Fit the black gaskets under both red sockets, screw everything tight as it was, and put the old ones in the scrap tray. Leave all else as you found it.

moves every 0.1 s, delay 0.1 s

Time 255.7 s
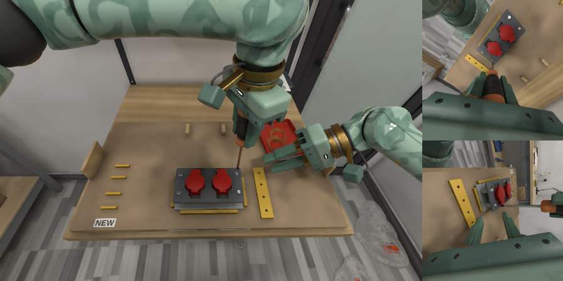C549 R531596315418557499443418499042e620576259 L513571313500600500454500589031e441516306 E500550

hold
hold
L500499500500478500500
L500500499500456500500
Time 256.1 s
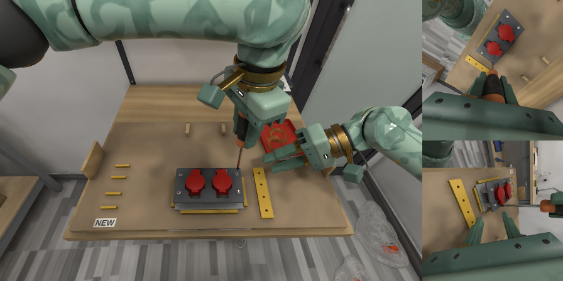C549 R531596315418557499443418499042e620576259 L514571313500600500454500589031e441515305 E500550

L500501499500447500500
L500501499500447499500
L500501499500446499500
L500501499500446500500
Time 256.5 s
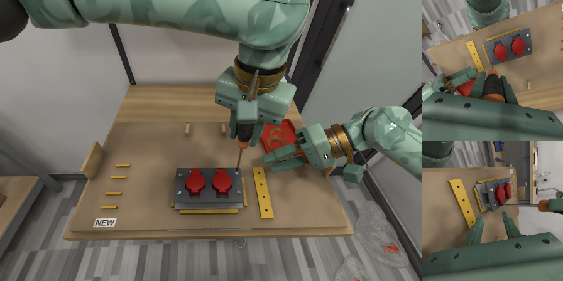C549 R531596315418557499443418499042e620576259 L514572313500600500409500541031e442507303 E500550

L500500498500447500500
L500500499501451500500
L500500499501469500500
L500499500500488500500
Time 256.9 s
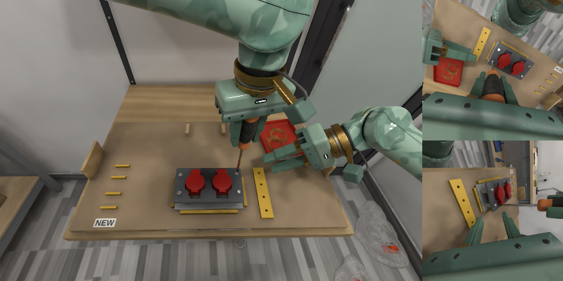C549 R531596315418557499443418499042e620576259 L514572312499600500408499460031e446497297 E500550

L499499500
hold
L500500499
L500503498
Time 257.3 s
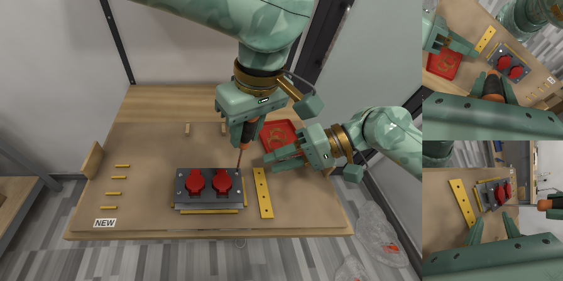C549 R531596315418557499443418499042e620576259 L514572313500600500410499456031e446497297 E500550

L500506498
L499508499
L499508500500504499500
L500505500500524500500
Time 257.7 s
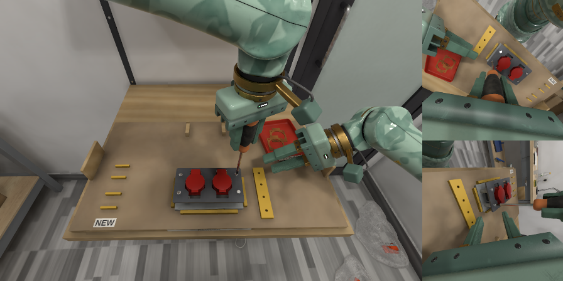C549 R531596315418557499443418499042e620576259 L514575312500600500410499456031e446498298 E500550

L500503499500545500500
L500503499500556500500
L500503500499560500500
L500503500499562500500
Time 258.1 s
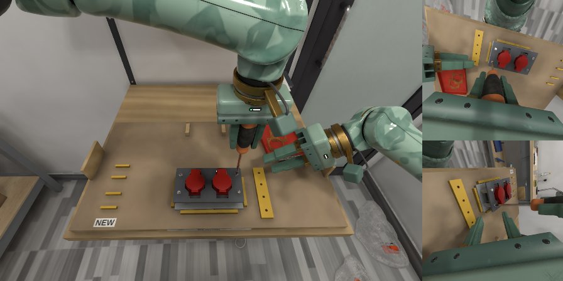C549 R531596315418557499443418499042e620576259 L514575312499600501400499508031e444504301 E500550

L500503500499562500500e494532511
L500503499499562500500
L500503499499562500500
L500503499499562500500
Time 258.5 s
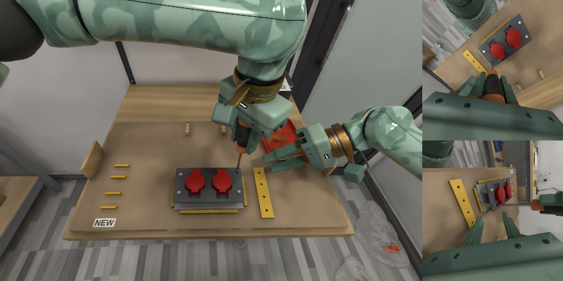C549 R531595314418557499443418499042e620576259 L514575312499600501454499589031e442518306 E500550

L500503499499562500500e499533506
L500503499499562500500
L500504499499561500500
L500504499499561500500
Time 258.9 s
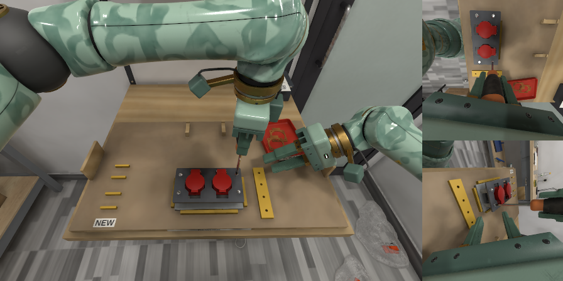C549 R531595315418557499443418499042e620576259 L513575312500600501540499592031e442529308 E500550

L500504499498562500500e505531501
L500504499498562501500e506533500
L500504498499562500500
L500504498499562500500e504521498
